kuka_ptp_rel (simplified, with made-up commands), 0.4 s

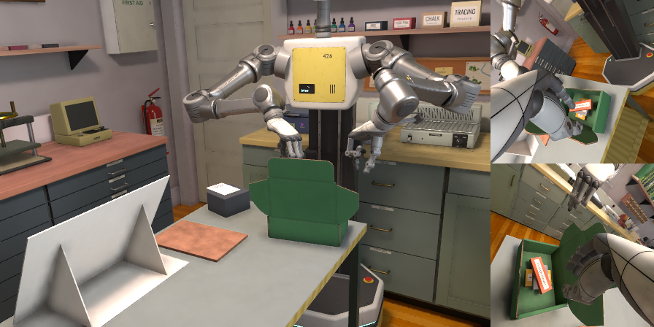R joints 58 37 -65 119 45 -65 30, 580 34 224, 10 -1 -99, 51 86 4, 27, tips 15 30 134, 25 72 135, 7 73 135, -12 74 132. L joints 53 56 -38 92 111 -93 -90, 620 267 245, 16 -12 -98, 64 77 1, 15, tips 15 -29 134, 16 -73 136, 7 -47 80, -11 -43 71. Torso joints 836. Base. Camera 1818 476 637, -86 -42 -30, -42 91 -5

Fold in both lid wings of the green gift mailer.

R: PTP_REL {A1 3.90, A2 6.39, A3 -1.38, A4 -0.55, A5 15.04, A6 8.92, A7 -21.21}
R: GRIP(27.3)
R: SET_thumb({thumb_x -0.6, thumb_y -0.2, thumb_z 0.3})
R: SET_index({index_x 0.0, index_y -0.3, index_z 0.0})
R: SET_middle({middle_x 0.0, middle_y -0.5, middle_z 1.0})
L: PTP_REL {A1 3.62, A2 -4.58, A3 -2.02, A4 -6.77, A5 -3.59, A6 -6.21, A7 -15.83}
L: GRIP(15.2)
